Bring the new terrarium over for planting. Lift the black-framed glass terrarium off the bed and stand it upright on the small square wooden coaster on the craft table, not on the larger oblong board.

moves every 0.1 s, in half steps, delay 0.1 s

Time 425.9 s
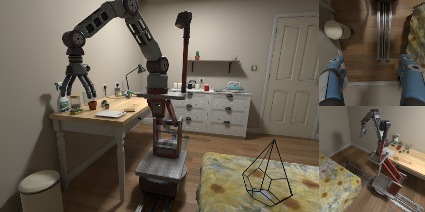C513 R404536456500600500597500474126t518426647i518574647m482574647r482426647e452421518

hold
B504500500
B515500500
B530500500
B544501500
B554501500
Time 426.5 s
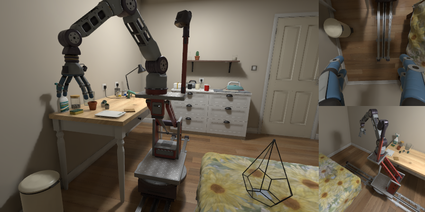C513 R401536448500600500597500474126t518426647i518574647m482574647r482426647e451421512

B559500500
B559500500
B556501500
B548501500
B537500500
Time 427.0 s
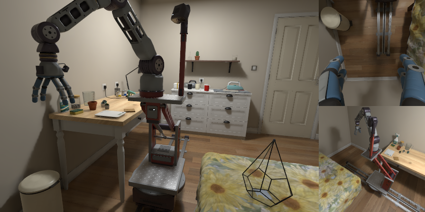C513 R394536418500600500597500474126t518426647i518574647m482574647r482426647e443421482

B523500500
hold
hold
R502500501 B500500500
R514502499500502500500t500504500i500496500m500496500r500504500
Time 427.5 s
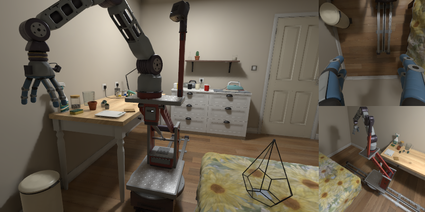C513 R392536410500600500597500474126t518426647i518574647m482574647r482426647e441421471

R530502499502506501500t500507500i500493500m500493500r500507500
R548500502500510503500t500510500i500491500m500491500r500509500
R564502499500512503500t500510500i500490500m500490500r500510500
R584502500500516503500t500508500i500490500m500490500r500510500
R599506500502520504500t500506500i500490500m500490500r500510500
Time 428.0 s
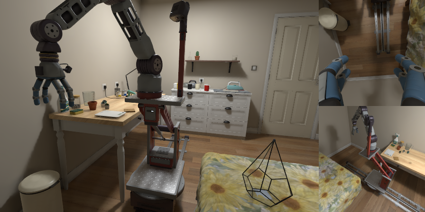C513 R404537409498600500594502466107t518439647i518561647m482561647r482439647e446418471

R613506499502524504500t500505500i500489500m500489500r500511500
R622506498502524504500t500506500i500489500m500489500r500511500
R623506499502524504500t500507500i500489500m500489500r500511500
R623506499502524504500t500508500i500489500m500489500r500511500
R623508499503526503500t500508500i500489500m500489500r500511500
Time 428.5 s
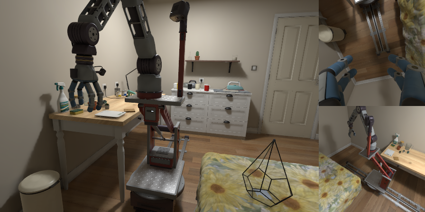C513 R435539409494600503584507447080t518449647i518545647m482545647r482455647e462412471

R625506498503526503500t500508500i500496500m500496500r500504500
R625508498503524503500t500508500i500496500m500496500r500504500
R623508499503524503500t500508500
R622508498505526504500t500502500i500491499m500491499r500509499
R622508498505526504500t500511498i500480496m500480496r500520496
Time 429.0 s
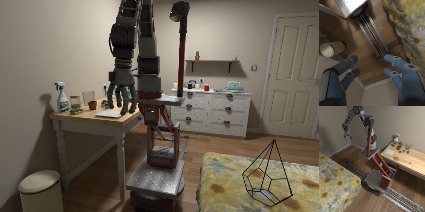C513 R469541408491599507569512429059t518462647i518536647m482536647r482464647e479411469

R625510498504524501500t500502500i500501500m500501500r500499500
R625510498503524500500
R623510497503526503500
R622510498503526503500t500499500
R622510498504524501500
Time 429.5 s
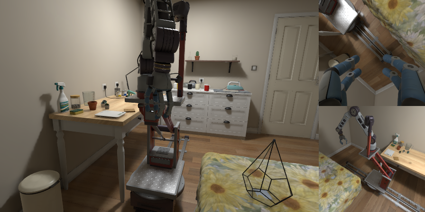C513 R502543407490599513550516415055t518464647i518535647m482535647r482465647e495414465

R622510498504524501500
R623510497504526501500
R625510498504526501500
R623512499506524500500
R622512498506524500500
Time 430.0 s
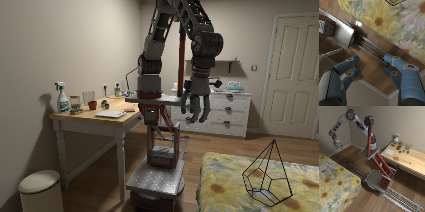C513 R536546406491598519528521406056t518464647i518536647m482536647r482464647e512422460

R622512498504526501500
R623514499504526501500
R621514500506524500500
R621514500504524498500
R621514500504524498500
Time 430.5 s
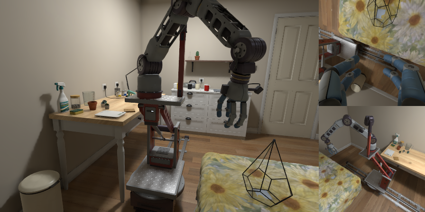C513 R569549405496596526506526404056t518464647i518536647m482536647r482464647e529435456

R619516501506524500500
R609518501504524498500
R595516502504520498500
R577514502504516498500
R562512500501514498500
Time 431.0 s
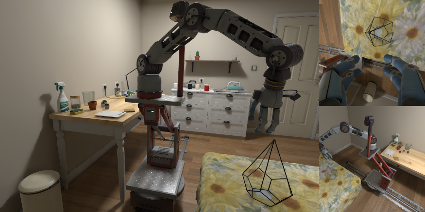C513 R599553405501595530486530406056t518464647i518536647m482536647r482464647e544451453

R546508502501510498500
R530508502501506498500
R517506501
R510504501500502500500
R506502500500502500500
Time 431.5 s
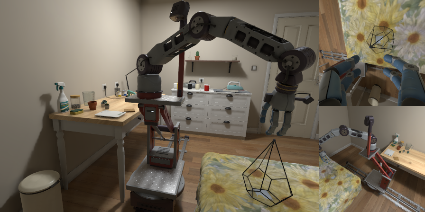C513 R608555406504595531480531407056t518464647i518536647m482536647r482464647e549459453

hold
hold
hold
R504514501500500497500
R510530503
R515552510500498497500
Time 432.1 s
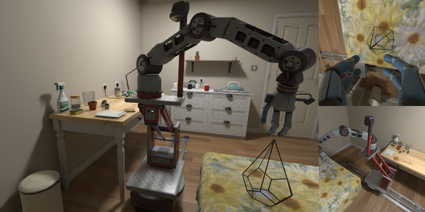C513 R609556406505595531479531407056t518464647i518536647m482536647r482464647e550460452

R517566514
R512576520
R506574524
R503564521
R503552518t500502500i500498500m500498500r500502500
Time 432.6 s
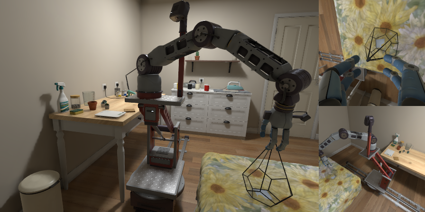C513 R612572409506595531481532407056t518464647i518536647m482536647r482464647e554469452

R503536515t500505500i500495500m500495500r500505500
R502522513t500505500i500495500m500495500r500505500
R502510510t500505500i500495500m500495500r500505500
R501502508t500505500i500495500m500495500r500505500
R501496508t500506500i500494500m500494500r500505500
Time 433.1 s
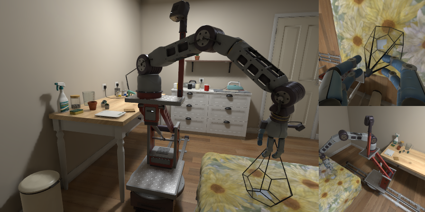C513 R613582414506595531481531407047t518469647i518531647m482531647r482468647e556472453

R501496511t500506500i500494500m500494500r500506500
R502496510t500506500i500494500m500494500r500506500
R504496508t500506500i500494500m500494500r500506500
R502496507t500506500i500494500m500494500r500506500
R500498506t500506500i500494500m500494500r500506500
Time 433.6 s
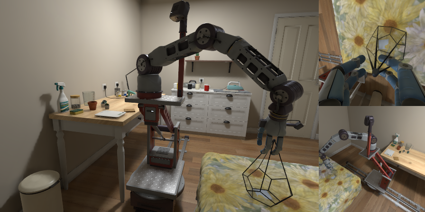C513 R614582416506595531481531407027t518479647i518522647m482522647r482477647e556470454

Rt500506500i500494500m500494500r500506500
Rt500506500i500494500m500494500r500506500
Rt500506500i500494500m500494500r500506500
Rt500506500i500494500m500494500r500506500
Rt500506500i500494500m500494500r500506500
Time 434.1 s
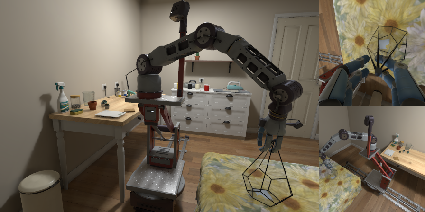C513 R614581417506595531481531407009t518489647i518514647m482513647r482486647e556469454

Rt500501500i500494500m500494500r500506500
Rt500500499i500493499m500494499r500506499
Rt500509496i500489495m500491496r500509496
Rt500522489i500475485m500476486r500524486
Rt500530482i500464475m500466475r500534475
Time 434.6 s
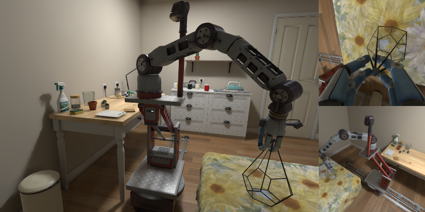C513 R614581417506595531481532407002t518490647i518508647m482506647r482493647e556469454

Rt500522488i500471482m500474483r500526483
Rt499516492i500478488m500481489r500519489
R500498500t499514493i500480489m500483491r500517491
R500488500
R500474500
